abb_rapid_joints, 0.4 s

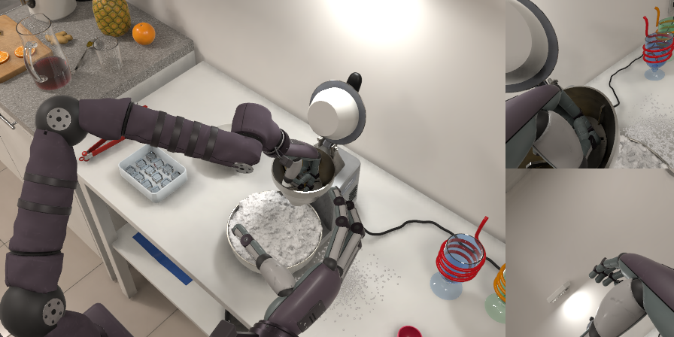R joints -9 -57 10 132 26 12 41, 335 -181 606, 59 81 1, 77 -57 29, 114, tips 15 -24 137, 21 109 141, 4 109 141, -13 110 136, -28 111 118. L joints 22 39 52 103 -70 36 54, 663 25 182, -9 -24 -96, -97 25 3, 0, tips 21 -47 90, 16 -38 138, 6 -35 80, -9 -32 70, -22 -31 63. Torso joints 522. Camera 6 -438 1175, 47 46 -75, 68 -73 -1
T_ROB_R: MoveAbsJ [-9.1,-57.3,10.4,131.7,25.7,11.7,41.1], vmax, fine, tool0;
T_ROB_R: g_MoveTo 114.2;
T_ROB_R: Set_thumb [15.1,-24.4,137.4];
T_ROB_R: Set_index [21.1,109.2,140.6];
T_ROB_R: Set_middle [3.9,109.5,140.5];
T_ROB_R: Set_ring [-12.6,110.0,135.9];
T_ROB_R: Set_little [-28.1,111.1,118.2];
T_ROB_L: MoveAbsJ [21.5,39.4,51.8,102.8,-69.8,36.5,54.3], vmax, fine, tool0;
T_ROB_L: g_MoveTo 0.0;
T_ROB_L: Set_thumb [21.5,-46.7,89.7];
T_ROB_L: Set_index [16.4,-38.0,138.3];
T_ROB_L: Set_middle [6.3,-35.1,79.6];
T_ROB_L: Set_ring [-8.7,-32.4,70.1];
T_ROB_L: Set_little [-21.8,-31.2,62.6];
Set_torso [522.0];

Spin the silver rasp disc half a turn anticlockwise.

T_ROB_R: MoveAbsJ [-9.0,-57.2,10.4,131.5,25.7,11.7,41.2], vmax, fine, tool0;
T_ROB_L: MoveAbsJ [23.9,37.6,43.7,111.2,-112.9,21.3,90.9], vmax, fine, tool0;
T_ROB_L: Set_thumb [21.4,-46.6,89.6];
T_ROB_L: Set_index [13.0,-54.9,145.4];
T_ROB_L: Set_middle [6.3,-35.1,80.4];
T_ROB_L: Set_ring [-8.7,-32.5,70.2];
T_ROB_L: Set_little [-21.6,-30.8,63.1];
